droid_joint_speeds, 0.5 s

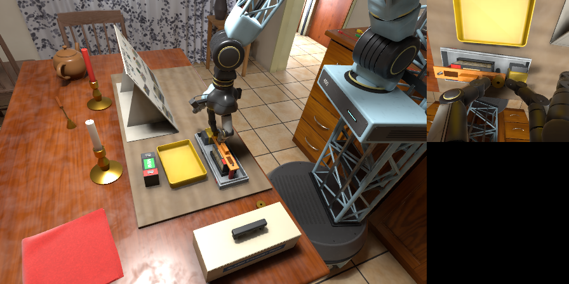R joints -21 29 -11 123 11 29 71, 586 115 106, 0 0 -100, 37 -93 0, 30, tips 0 -28 176, 30 123 159, 0 26 178, -30 123 159. Torso joints 470. Camera 681 741 648, -10 -72 -68, -100 7 7

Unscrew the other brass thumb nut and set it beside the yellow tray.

[-0.35, 0.06, -0.42, 0.00, 0.44, 0.06, 1.39, 0.94, 0.000, 0.011, 0.000, 0.000, 0.001, -0.003, 0.000, -0.012, 0.000, 0.000, 0.002, -0.001, 0.000]
